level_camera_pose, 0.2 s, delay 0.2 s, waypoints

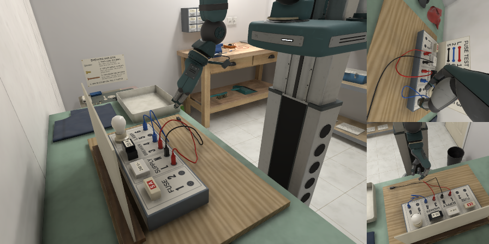R -27 278 670, -40 83 39, -37 24 -90, 14, tips 15 26 124, 15 67 125, 7 44 74. Camera 461, -2 47 88, 100 5 0
R493570417460583539463524410014t500500500i500500500m500500500

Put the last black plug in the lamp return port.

R492578441468582549445526421014
